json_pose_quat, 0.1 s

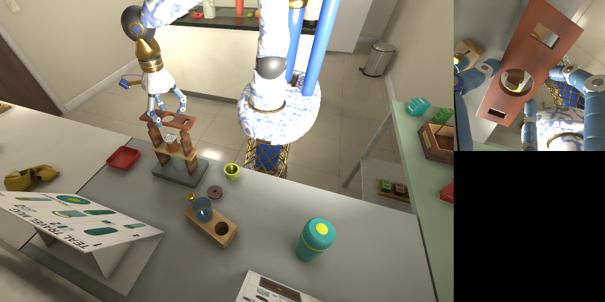R 383 -249 293, 0 0 -100, -100 -1 0, 64, tips 0 -49 147, 29 19 145, -30 19 145. Base. Camera 799 148 679, -62 -29 -73, -37 93 -5
{"arm": {"position": [0.383, -0.249, 0.293], "rotation": [0.001, -0.712, 0.703, -0.002], "gripper": 0.064, "thumb": [0.000, -0.049, 0.147], "index": [0.029, 0.019, 0.145], "middle": [-0.030, 0.019, 0.145]}, "base": [0.000, 0.000, 0.000]}

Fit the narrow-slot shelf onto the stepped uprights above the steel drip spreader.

{"arm": {"position": [0.382, -0.270, 0.274], "rotation": [0.001, -0.711, 0.703, -0.007], "gripper": 0.049, "thumb": [0.000, -0.028, 0.142], "index": [0.031, 0.006, 0.144], "middle": [-0.032, 0.007, 0.143]}}
